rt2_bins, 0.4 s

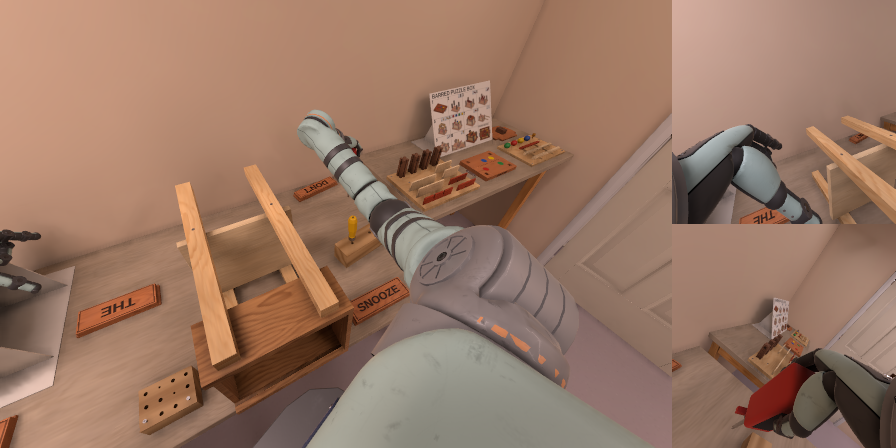R 486 -627 1070, 16 -24 -96, -30 -94 19, 34, tips -3 17 102, 20 61 105, 6 67 106. L 548 46 1188, -6 -60 -79, -95 29 -15, 60, tips 13 10 103, 13 -88 104, 5 -36 62. Base. Head -50 45. Camera 57 -64 1511, 44 -54 -72, -76 -65 2

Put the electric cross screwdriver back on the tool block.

0 96 120 107 144 126 71 195 128 128 128 128 128 128 128 128 128 128 128 128 128 128 128 65 128 128 128 128 128 128 128 128 128 128 128 128 128 128
